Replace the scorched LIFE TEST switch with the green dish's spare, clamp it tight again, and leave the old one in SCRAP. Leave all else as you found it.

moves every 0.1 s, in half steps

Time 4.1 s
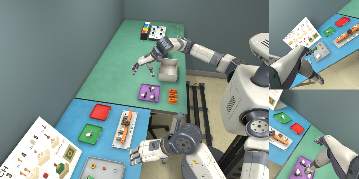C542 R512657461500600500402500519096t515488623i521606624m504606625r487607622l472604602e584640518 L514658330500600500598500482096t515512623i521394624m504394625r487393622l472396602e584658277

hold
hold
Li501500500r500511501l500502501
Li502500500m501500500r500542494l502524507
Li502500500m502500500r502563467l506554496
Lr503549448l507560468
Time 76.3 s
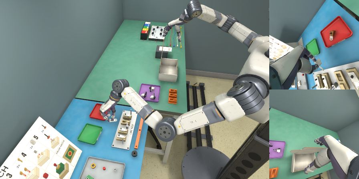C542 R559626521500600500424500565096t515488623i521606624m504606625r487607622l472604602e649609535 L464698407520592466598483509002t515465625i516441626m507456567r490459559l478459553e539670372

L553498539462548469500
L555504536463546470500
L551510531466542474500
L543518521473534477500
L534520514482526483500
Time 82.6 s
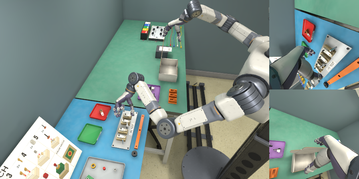C542 R559626521500600500424500565096t515488623i521606624m504606625r487607622l472604602e649609535 L486698415514574434591464479077t515497624i524406626m506404625r490460566l479461560e542674374

L535494471539490510500t500487500i500510499m500512500
L534494469540490512500t500486500i500511500m500512500
L537494471540490512500t500487500i500513500m500512500
L537494471538490512500t500490500i500512500m500512500
L537494471537492511500t500493500i500511500m500512500
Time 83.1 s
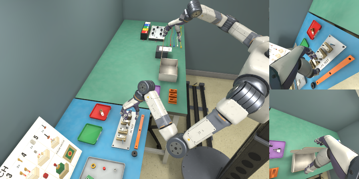C542 R559626521500600500424500565096t515488623i521606624m504606625r487607622l472604602e649609535 L496697409509594466596483478040t515479624i524425625m506423625r490460566l479461560e553683356

L536496469539492510500t501499500i500501500m500502500l500500499
L534502469537492511500t500498500i500503500m500504500l501500500
L535512473535492509500t500498499m500502499
L531528479526494508500t500498500m500503500
L523542486516496505500t500496500m500502500r500500499l500500499
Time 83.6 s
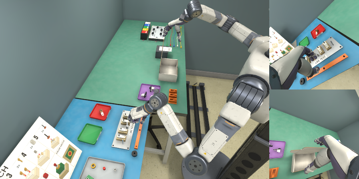C542 R559626520500600500424500565096t515488623i521606624m504606625r487607622l472604602e649609535 L504699403501600497598499481029t515475624i524431625m506430625r490460566l479461560e573690342

L516548492t500501500m501499500r499500500l499500500
L511544496t500501500m501500500
L506528500r500500501l500500501
Lm500501500
hold
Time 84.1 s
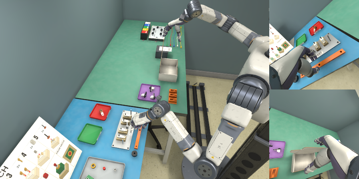C542 R559626521500600500424500565096t515488623i521606624m504606625r487607622l472604602e649609535 L507707402500600500598500482029t515475624i524431625m507431625r490460566l479461560e581691339

hold
hold
L500518500
L500538500
L502544499
L500536500
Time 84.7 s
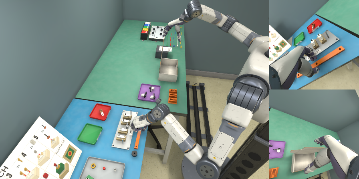C542 R559626521500600500424500565096t515488623i521606624m504606625r487607622l472604602e649609535 L507713402500600500598500482029t515475624i524431625m507431625r490460566l479461560e583692339

L500520500
hold
hold
Lt500496500i500505500m500505500
hold
Lt500495500i500505500m500505500
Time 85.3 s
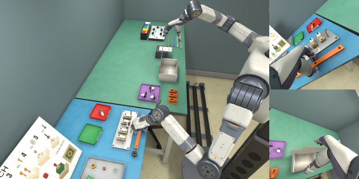C542 R559626521500600500424500565096t515488623i521606624m504606625r487607622l472604602e649609535 L507716402500600500598500482023t515473624i524435625m507435625r490460566l479461560e584692338

Lt500496500i500505500m500505500
Lt500496500i500505500m500505500
Lt500495500i500505500m499500500
Lt500495500i500501500m500499500
Lt501494498i499503499m500504499r500500499l500500499
Lt501488496i499506498m500507498r500500497l501500497
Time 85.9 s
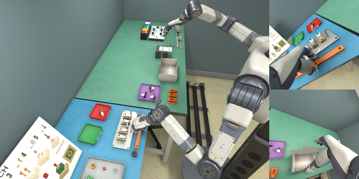C542 R559626521500600500424500565096t515488623i521606624m504606625r487607622l472604602e649609535 L507716402500600500598500482015t515469625i524439626m506439625r490460566l478461560e584692339

Lt502483494i499510496m499509496
L500500500i499509497r500500497l501499497
L500492500t502482494i498509497m500508497r500500497l501500497
L500482500m500508497r500500497l500500498
L498474501r500500497l500500498
